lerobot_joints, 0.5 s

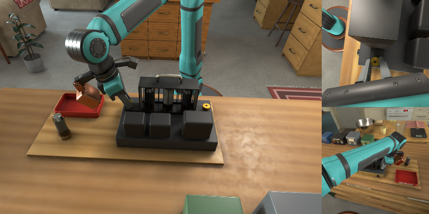R joints 22 5 97 13 96 38, 618 -172 84, -20 33 -92, 87 49 -1, 22. Base. Camera 1117 35 547, -72 -14 -68, -21 98 2
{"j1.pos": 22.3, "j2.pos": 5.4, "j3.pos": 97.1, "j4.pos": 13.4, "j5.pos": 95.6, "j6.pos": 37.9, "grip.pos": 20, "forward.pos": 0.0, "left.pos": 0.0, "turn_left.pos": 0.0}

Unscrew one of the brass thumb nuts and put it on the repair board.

{"j1.pos": 17.5, "j2.pos": 7.4, "j3.pos": 94.3, "j4.pos": 1.6, "j5.pos": 100.8, "j6.pos": 4.0, "grip.pos": 0, "forward.pos": -0.1, "left.pos": -0.1, "turn_left.pos": 0.0}
